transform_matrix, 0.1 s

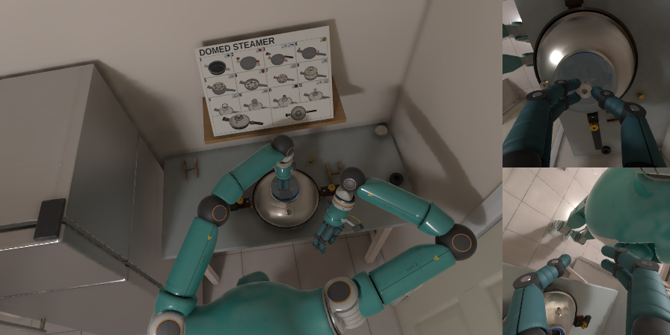R 235 -233 1100, -45 36 -81, -46 69 56, 44, tips 0 -31 145, 12 30 146, -12 30 147. L 511 -144 1025, -1 1 -100, 98 -22 -1, 14, tips 0 15 145, 12 -16 147, -12 -15 146. Base. Camera -121 -94 2178, 53 5 -85, -11 -99 -12
right matrix: -0.765 -0.455 -0.455 0.235 -0.626 0.691 0.362 -0.233 0.149 0.562 -0.814 1.100; gripper: 0.044; thumb: 0.000 -0.031 0.145; index: 0.012 0.030 0.146; middle: -0.012 0.030 0.147
left matrix: 0.216 0.976 -0.007 0.511 0.976 -0.215 0.015 -0.144 0.013 -0.010 -1.000 1.025; gripper: 0.014; thumb: 0.000 0.015 0.145; index: 0.012 -0.016 0.147; middle: -0.012 -0.015 0.146
base: 0.000 0.000 0.000

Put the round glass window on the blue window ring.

right gripper: 0.045; thumb: 0.000 -0.032 0.146; index: 0.012 0.031 0.147
left matrix: 0.216 0.976 -0.008 0.511 0.976 -0.216 0.014 -0.144 0.012 -0.010 -1.000 1.020; gripper: 0.000; thumb: 0.000 0.001 0.140; index: 0.012 -0.003 0.142; middle: -0.012 -0.006 0.143
